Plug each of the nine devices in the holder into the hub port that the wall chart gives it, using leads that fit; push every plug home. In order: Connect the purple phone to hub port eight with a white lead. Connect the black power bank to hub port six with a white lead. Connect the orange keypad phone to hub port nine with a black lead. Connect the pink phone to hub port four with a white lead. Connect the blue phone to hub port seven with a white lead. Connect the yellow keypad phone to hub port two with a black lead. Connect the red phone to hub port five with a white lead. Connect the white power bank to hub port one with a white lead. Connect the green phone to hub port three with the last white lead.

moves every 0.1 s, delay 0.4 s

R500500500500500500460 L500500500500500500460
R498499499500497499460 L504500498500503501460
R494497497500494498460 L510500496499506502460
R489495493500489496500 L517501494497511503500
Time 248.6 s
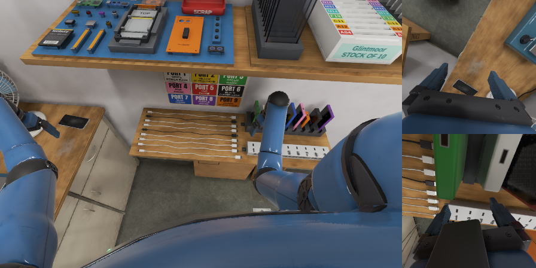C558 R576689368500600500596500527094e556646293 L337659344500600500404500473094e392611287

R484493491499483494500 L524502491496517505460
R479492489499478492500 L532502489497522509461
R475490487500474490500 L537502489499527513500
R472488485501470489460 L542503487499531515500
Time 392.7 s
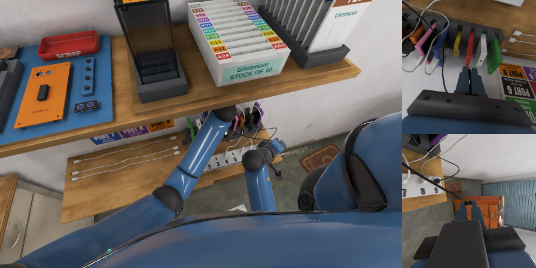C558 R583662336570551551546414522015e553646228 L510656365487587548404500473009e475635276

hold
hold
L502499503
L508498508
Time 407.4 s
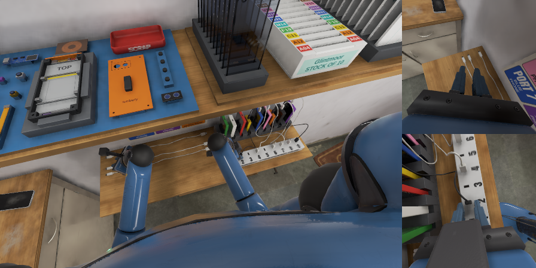C558 R546695340553584515527500404026e549652259 L414669320433572518526500597020e444652234

R484463492504480498500 L488508499500494503500
R485465491499471493500 L487509498500493504500
R489473492494467488500 L488509498500493504500
R492482493490466484500 L489508499500494503500
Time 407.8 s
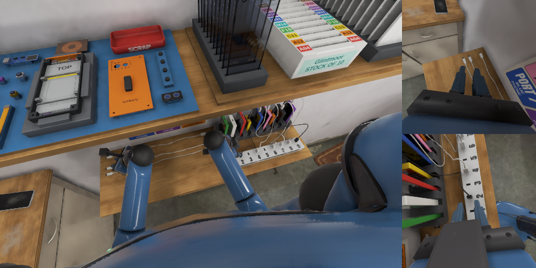C558 R540681338550583524533507406026e550652257 L412671319431571515522500598020e445652234

R495487494488467482500 L490507500500495503500
R496490495487469480500 L491507500500495503500
R495492495487470478500 L492507499500495502500
R494493496487470478500 L492506498500495502500
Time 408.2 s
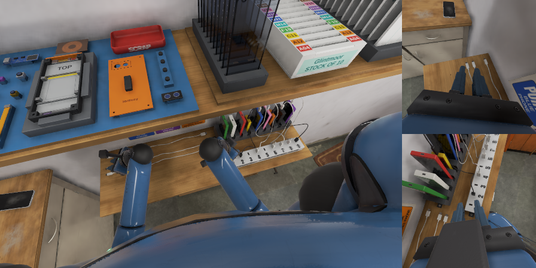C558 R535668334547578541573491433026e555651253 L406675319426567508512501599020e444652237

R494496497486471477500 L491505499500496503500
R493498498486472476500 L492506499500496503500
R491500499485473476500 L492507499500495502500
R489502500484474476500 L492506499500495502500
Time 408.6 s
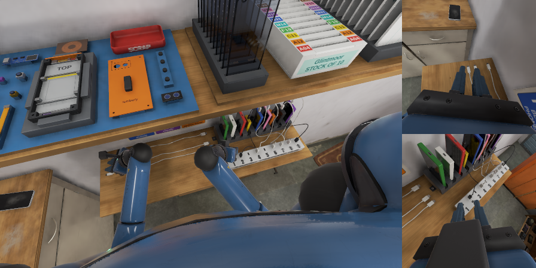C558 R532665332550571549587455478026e558651252 L402678319423564502504502600020e444652238

R487504501483475475500 L492505499500496502500
R485506503482475475500 L492506499500496503500
R484509504481476476500 L491506499500495503500
R484512505480477476500 L491506499500495502500
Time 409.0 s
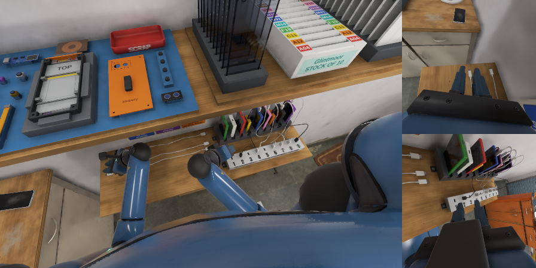C558 R528664332553564555563427525026e558651254 L398681318421561496496502600020e444652241

R483514508478478476500 L491507499500495502500
R483516512477480476503 L491507499500495503507
R485520518475483477500 L490508499500494503500
R487524524473486477500 L489509499500494503500
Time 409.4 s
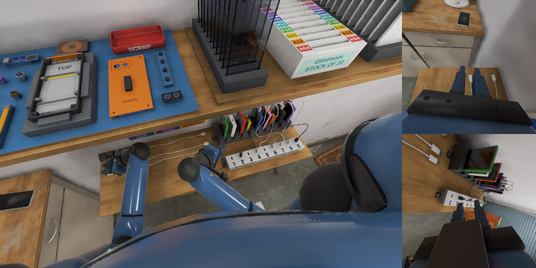C558 R521668333556560557517424563026e554652257 L394683318419558490489502599020e444651244

R489528529473491480500 L490509500500494503500
R491531530475496483500 L492510500500495503500
R494529525479500487500 L495512502500496503500
R495527518484503491500 L498514503500497502500
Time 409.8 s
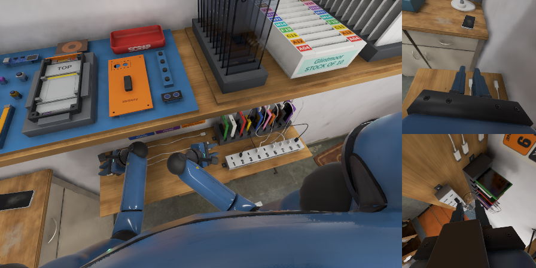C558 R515678341564559549474457586029e542652266 L390687317417554483480501598026e443651248

R495527510490505494500 L502517504
R496526504494506496500 L505519505
R497519502497504498500 L505515505
R497512501 L504510504
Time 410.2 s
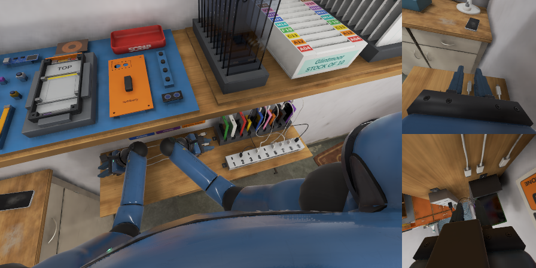C558 R512691352576558530467494594029e526647281 L387693318416550477474500596027e443650253

R499507500 L502505502
L501501500
hold
hold
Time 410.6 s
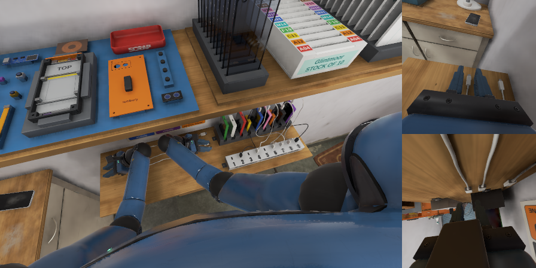C558 R510700354580556522473501596029e519642289 L389700320416550477473500596027e443649257

hold
hold
L500500501
L501500501
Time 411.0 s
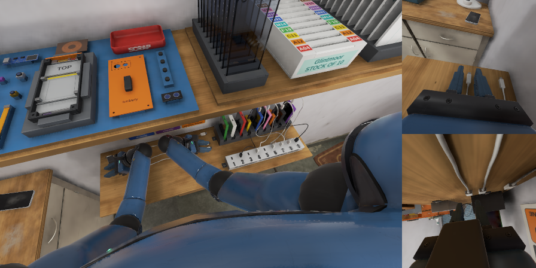C558 R510700354580556522473500596029e518642289 L389700320417550477474500596027e443648257

hold
hold
L500499500
hold
R500500500500500500494 L500501500500499500492
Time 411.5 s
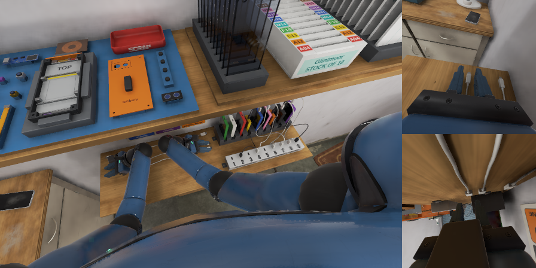C558 R510700354580556522473500596029e518642289 L389700321417550477474500596027e443648257

R499502501 L499503501
R499505502 L499505501
R499508502501500500500 L499508501
R499509502 L499509501
R500509501 L499508500
R500507501 L500507500
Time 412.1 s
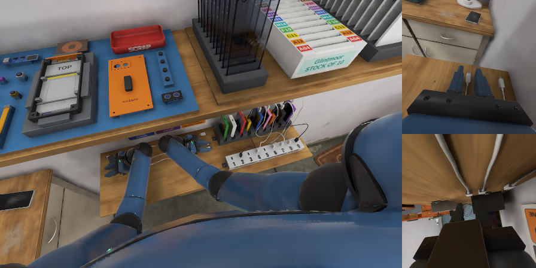C558 R510701355580556522473500596024e518642290 L389701321417550477473500596027e443648259

R500506500 L500506500500500500500
L500504500
R500501500
hold
